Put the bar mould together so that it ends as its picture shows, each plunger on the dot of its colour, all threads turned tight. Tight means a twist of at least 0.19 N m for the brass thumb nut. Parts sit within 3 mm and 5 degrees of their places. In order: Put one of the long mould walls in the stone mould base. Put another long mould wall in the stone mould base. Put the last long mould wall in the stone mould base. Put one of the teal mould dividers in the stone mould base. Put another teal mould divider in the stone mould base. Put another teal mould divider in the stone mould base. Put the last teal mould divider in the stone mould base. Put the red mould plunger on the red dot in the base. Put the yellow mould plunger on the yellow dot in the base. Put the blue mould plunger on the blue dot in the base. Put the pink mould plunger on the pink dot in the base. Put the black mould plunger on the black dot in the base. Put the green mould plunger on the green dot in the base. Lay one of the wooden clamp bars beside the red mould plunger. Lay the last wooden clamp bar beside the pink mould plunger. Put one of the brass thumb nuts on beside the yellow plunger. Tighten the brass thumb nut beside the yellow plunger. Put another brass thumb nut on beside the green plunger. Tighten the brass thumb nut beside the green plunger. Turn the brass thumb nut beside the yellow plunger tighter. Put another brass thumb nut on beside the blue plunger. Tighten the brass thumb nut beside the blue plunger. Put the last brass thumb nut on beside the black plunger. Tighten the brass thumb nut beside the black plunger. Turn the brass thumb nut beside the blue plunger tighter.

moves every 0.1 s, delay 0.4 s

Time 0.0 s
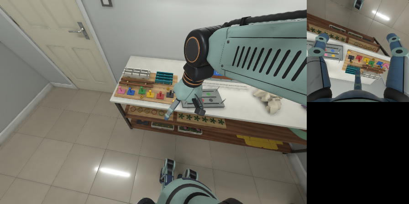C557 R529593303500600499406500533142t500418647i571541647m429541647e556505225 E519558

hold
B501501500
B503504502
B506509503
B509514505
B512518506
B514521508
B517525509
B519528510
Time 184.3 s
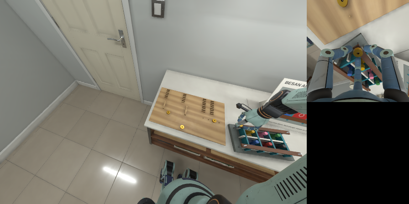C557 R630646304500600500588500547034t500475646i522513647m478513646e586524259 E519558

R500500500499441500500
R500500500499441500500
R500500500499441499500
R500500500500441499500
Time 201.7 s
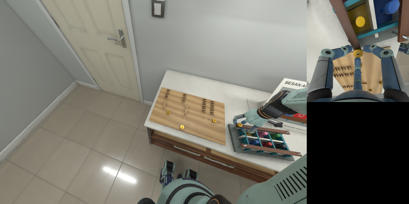C557 R630647304500600500414500448034t500475646i521512646m478512646e586524259 E519558

Rt500502500i496498500m502499500
Rt500508497i490494495m510494495
Rt500516491i480488487m521488487
R500500500500504500500t500523486i472484479m528484479
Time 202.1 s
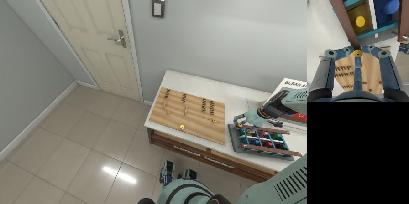C557 R630647304500600500414500448022t500482647i517510647m483510647e586524259 E519558

R500500500500523500500t500522487i473486481m527484480
R499499500500544500500t500521488
R499499500501553500500
R500499500501554500500m526483481
R500499500500555501500
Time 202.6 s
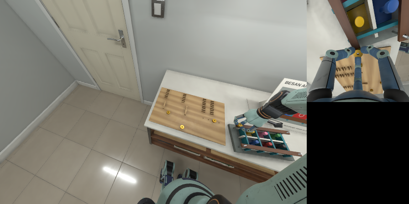C557 R630647304500600500408500462018t500484645i515507645m485510646e586524259 E519558

R500499501500555501500
R500499501501556500500
R500499501501556500500i472488482
R500499501500556500500
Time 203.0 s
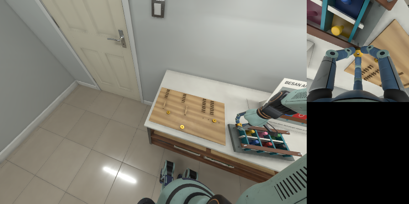C557 R630647303500600500409500540018t500484646i515507645m485509646e586524259 E519558

R501499501500556500500
R501499501501555500500
R501499500501556500500
R501499500501556500500
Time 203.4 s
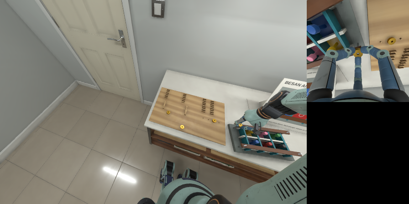C557 R630647303500600500468500595018t500484646i515507646m485509646e586524260 E519558

R501499500501555500500
R501499500501556500500i472489482m526482481
R501499500500556500500
R501499500500556500500
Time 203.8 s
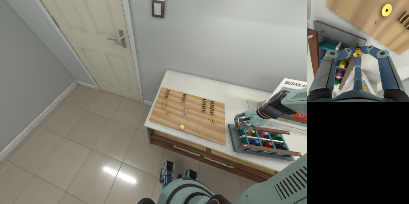C557 R630647303500600500549500587018t500484646i515507646m485509646e586524259 E519558

R501499499501555500500
R501499499501556500500
R501499499501555500500
R501499499500556500500
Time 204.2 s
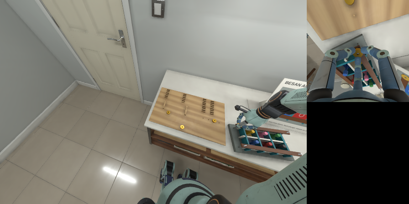C557 R630647304500600500597500523018t500484646i515508646m484509646e586524259 E519558

R501499498500555500500
R500499498501556500500
R500499498501556500500
R500499499500556501500
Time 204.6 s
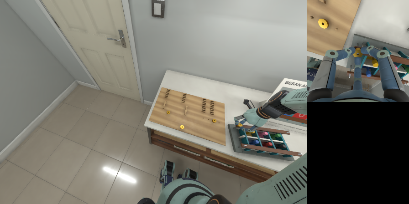C557 R630647304500600500583500444018t500484646i514508646m484508646e586524259 E519558

R500499499500555501500
R499499499500556500500
R499499499500551500500
R499499499500532500500
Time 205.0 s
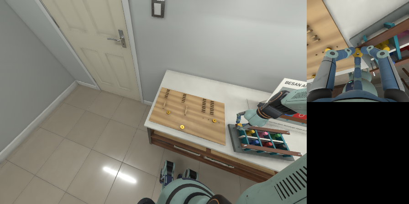C557 R630647304500600500514500401018t500484646i514508646m484508646e586524259 E519558

R499499499500513500500
hold
R499499500
Rt500516492i479491488m521487487
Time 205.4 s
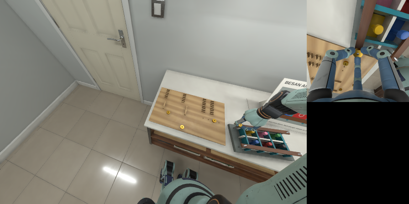C557 R630647304500600500447500415018t500484646i514508645m484508646e586524259 E519558

Rt500505498i492497497m508495497
R499498500t500499500i501500500m499500500
R499497500t500497500i502501500m497501500
R499494500500498500500t500496499i504502499m496502499
R496483500500494500500t500491500i507505500m493505500
R490474500500487500500i507505500m495504500
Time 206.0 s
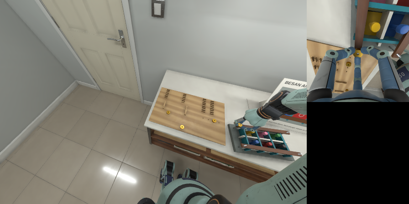C557 R630647304500600500445500416020t500483646i515509646m483509647e586524259 E519558

R479478501500470500500i505503501
R469488501500455500500t500499500
R464495501499448500500
R463498501499448500500
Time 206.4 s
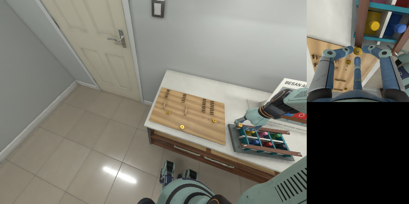C557 R629642304500600500451500413033t500475646i521512646m478512646e582521256 E519558

R463499502500447500500
R464500502500448500500
R464500501500447500500
R462500501499446500500
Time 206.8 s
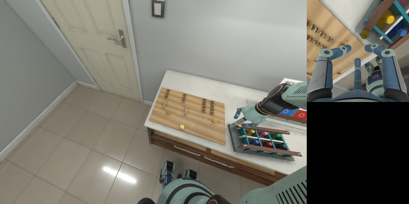C557 R616637304500600500515500401039t500473646i524514647m476513646e574516253 E519558

R463500501499448501500
R464500502500448501500
R463500502500447501500
R463500501499447500500
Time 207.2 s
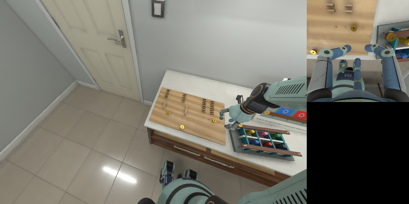C557 R600637304501600500582499442039t500473646i524514647m476513646e568513250 E519558

R463500501500446500500
R463500501500446501500
R463500502499448501500
R462500502499447500500
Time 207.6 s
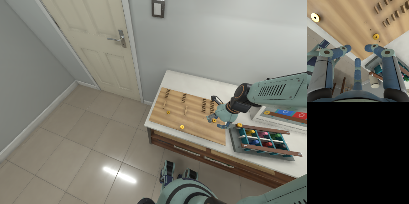C557 R584637305501600500599499516039t500473646i524514647m476513646e562511248 E519558

R463500502500447500500
R464502501500448501500
R464509501500448501500
R466518501500452501500
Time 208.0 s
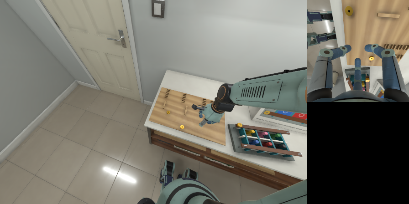C557 R567637305501600500556500583039t500473646i524514647m476513646e558510247 E519558

R476531501500466500500
R489539500500484500500
R496535500500494501500
R499522500
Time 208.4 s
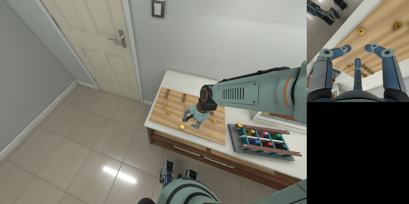C557 R552639305500600500481500598039t500473646i524514647m476513646e555512250 E519558

R500510500
hold
R500500500
hold
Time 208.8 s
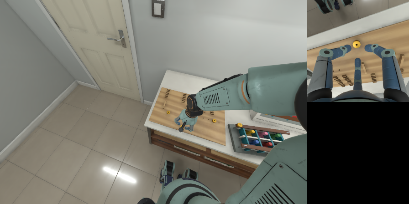C557 R547654305500600500458500591039t500473646i524514647m476513646e554517261 E519558

hold
R501503499500506500500
R501505498500512500500
R501508497500515500500
R500510497500515500500
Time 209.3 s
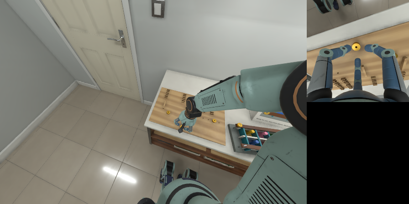C557 R547655305500600500459500591039t500473646i524514647m476513646e554518262 E519558

R500512499500510500500
R500514499
R500510500
hold
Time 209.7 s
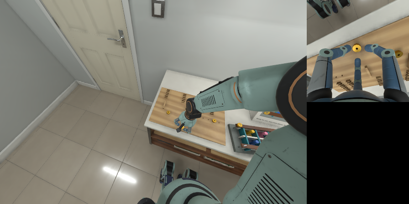C557 R547658304500600500475500597039t500473646i524514647m476513646e554519264 E519558

hold
Rt500504500i495497500m504498500
hold
Rt500504500i495497500
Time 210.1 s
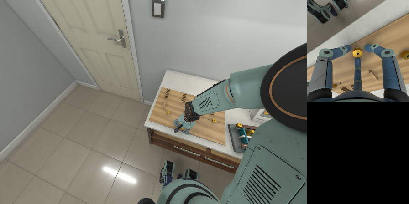C557 R547662304500600500481500598039t500473646i524514647m476513646e553521267 E519558

Rt500504500i495497499m504498500
Rt500504500i495497499m504498500
Rt500504500i496497500m504498500
Rt500504500i496498500m504498500
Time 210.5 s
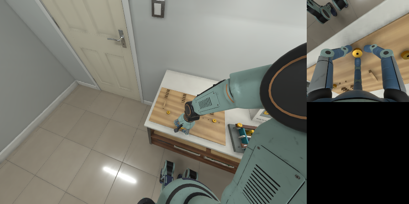C557 R547662304500600500481500598032t500476646i520512647m479512646e553521267 E519558

Rt500499500i500501500m501500500
Rt500508496i490494494m511494494
Rt500517491i479488486m521488487
R500498500t500523487i473484480m527484480
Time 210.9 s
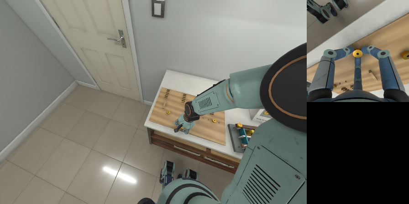C557 R547662304500600500481500598022t500480647i516509647m483510647e553521267 E519558

R500485500t500521489i474486482m526484482
R501470500
R503453499500499500500i474488483m526484482
R507444499500498500500
